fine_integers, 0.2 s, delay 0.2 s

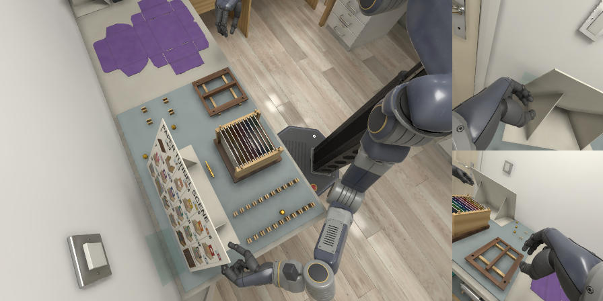R 533 -187 224, 3 39 -92, 63 71 32, 21, tips 15 29 124, 24 65 125, 6 65 125, -10 40 66, -22 39 59. L 423 554 162, 71 -53 -47, -56 -83 8, 16, tips 15 -31 125, 24 -62 126, 6 -62 125, -10 -41 66, -21 -39 59. Base. Camera 431 481 813, 6 -32 -94, -99 -15 -1
53312,-18663,22387,-10038,-28079,-5875,2148,1515,2874,12390,2408,6545,12505,579,6499,12526,-1005,4033,6605,-2154,3873,5940,42256,55442,16169,23250,-6504,13598,1562,1497,-3146,12457,2360,-6205,12571,621,-6212,12535,-982,-4077,6565,-2110,-3949,5926,0,0,0

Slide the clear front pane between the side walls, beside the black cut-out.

53318,-18661,22398,-10034,-28071,-5884,2173,1513,2853,12393,2412,6549,12503,573,6492,12490,-1013,4014,6538,-2130,3870,5936,42939,66032,12493,22860,-2103,14682,1569,1509,-3203,12455,2358,-6210,12570,619,-6217,12532,-984,-4076,6524,-2082,-3953,5931,9,-10,-3
